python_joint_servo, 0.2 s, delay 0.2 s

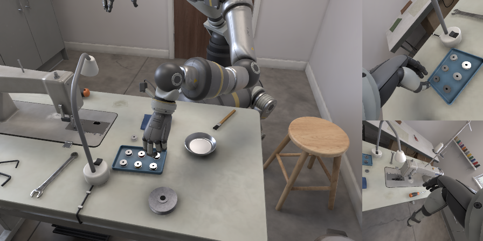R joints 135 16 -78 115 -106 103 -86, 568 55 1093, 0 0 -100, 100 0 0, 81, tips 13 -10 103, 18 89 104, 3 90 105, -11 90 102, -24 88 86. L joints 60 48 -9 83 33 -85 33, 700 482 841, -10 -7 -99, -83 -55 13, 15, tips 13 -25 104, 20 -53 105, 5 -53 105, -9 -34 55, -18 -33 49. Torso joints 146. Camera 927 945 1358, -43 -64 -63, -83 56 0
right.servo_j([2.355, 0.284, -1.361, 2.000, -1.852, 1.803, -1.493])
right.gripper.move(0.081)
right.move_thumb(0.013, -0.010, 0.103)
right.move_index(0.018, 0.089, 0.104)
right.move_middle(0.003, 0.090, 0.105)
right.move_ring(-0.011, 0.090, 0.102)
right.move_little(-0.024, 0.088, 0.086)
left.servo_j([1.053, 0.833, -0.163, 1.457, 0.571, -1.491, 0.570])
left.gripper.move(0.015)
left.move_thumb(0.013, -0.025, 0.104)
left.move_index(0.020, -0.053, 0.105)
left.move_middle(0.005, -0.053, 0.105)
left.move_ring(-0.009, -0.034, 0.055)
left.move_little(-0.018, -0.033, 0.049)
torso.move(0.146)

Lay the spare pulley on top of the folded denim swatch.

left.servo_j([1.177, 0.824, -0.178, 1.113, 0.571, -1.225, 0.339])
